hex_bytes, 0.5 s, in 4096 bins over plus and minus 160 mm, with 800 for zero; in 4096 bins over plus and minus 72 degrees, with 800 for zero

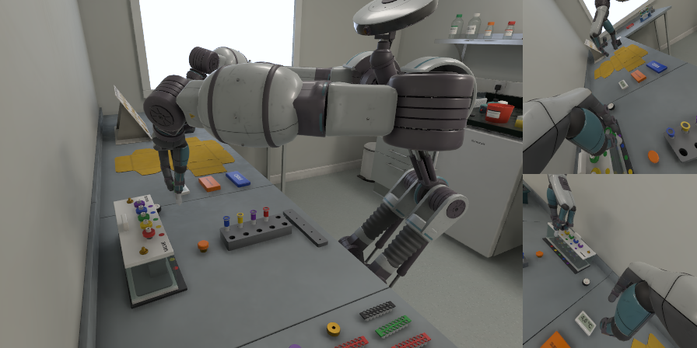R -272 299 1092, 0 100 0, -72 0 -70, 21, tips 21 29 153, 22 87 155, 9 55 93. L -211 341 713, 1 100 -1, 52 -2 -85, 2, tips 21 -47 153, 35 -69 155, 9 -70 154. Base. Camera 544, 0 40 92, 100 -1 0

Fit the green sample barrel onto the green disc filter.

800800800800800800D248008008008008008008008008003CB7787967D67F8740FFF800800800800800800800800800800800800
